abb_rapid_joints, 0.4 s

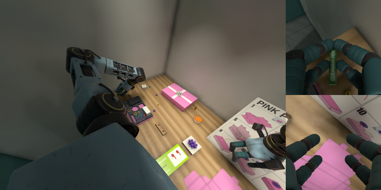R joints 82 24 -82 92 -97 94 -64, 478 -55 116, 0 0 -100, 65 -76 0, 36, tips 19 -26 131, 19 26 131, -19 26 131, -19 -26 131. L joints 44 102 -73 107 70 -102 -113, 195 595 74, -59 40 -70, 56 83 1, 0, tips 19 7 130, 19 -6 130, -19 -13 131, -19 12 131. Torso joints 643. Base. Head 60 46. Camera 94 71 564, 35 60 -72, 86 -51 0
T_ROB_R: MoveAbsJ [81.8,24.4,-82.4,91.8,-97.5,94.3,-63.6], vmax, fine, tool0;
T_ROB_R: g_MoveTo 36.3;
T_ROB_R: Set_thumb [18.5,-26.4,131.2];
T_ROB_R: Set_index [18.6,26.2,131.1];
T_ROB_R: Set_middle [-18.6,26.1,130.9];
T_ROB_R: Set_ring [-18.6,-25.9,131.0];
T_ROB_L: MoveAbsJ [43.9,101.7,-72.6,107.4,70.5,-102.0,-113.2], vmax, fine, tool0;
T_ROB_L: g_MoveTo 0.0;
T_ROB_L: Set_thumb [18.6,7.1,130.4];
T_ROB_L: Set_index [18.6,-6.4,130.1];
T_ROB_L: Set_middle [-18.6,-12.8,131.1];
T_ROB_L: Set_ring [-18.6,11.8,131.0];
Set_torso [643.1];
Set_base [0.0,0.0,0.0];
Set_head [59.6,46.0];

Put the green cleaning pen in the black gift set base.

T_ROB_R: g_MoveTo 36.0;
T_ROB_R: Set_thumb [18.5,-25.7,130.8];
T_ROB_R: Set_index [18.6,26.4,131.1];
T_ROB_R: Set_middle [-18.6,26.4,130.8];
T_ROB_R: Set_ring [-18.6,-25.8,130.9];
T_ROB_L: MoveAbsJ [44.9,102.3,-74.6,100.1,96.5,-105.9,-87.1], vmax, fine, tool0;
T_ROB_L: Set_thumb [18.6,5.8,130.1];
T_ROB_L: Set_index [18.6,-3.9,129.1];
T_ROB_L: Set_middle [-18.6,-8.5,129.8];
T_ROB_L: Set_ring [-18.6,7.6,129.8];
Set_head [59.5,46.0];
